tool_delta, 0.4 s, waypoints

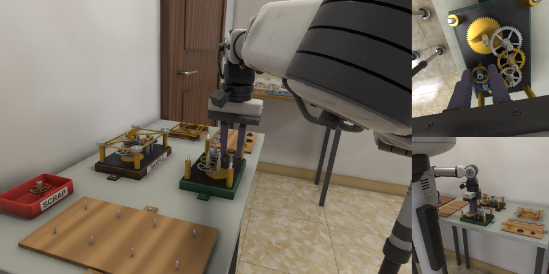R 71 220 551, 0 100 0, -96 0 29, 25. Base. Camera 294, 2 33 94, 100 -6 0

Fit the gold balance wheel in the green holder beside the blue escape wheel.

R500499509500500500497 B500500500
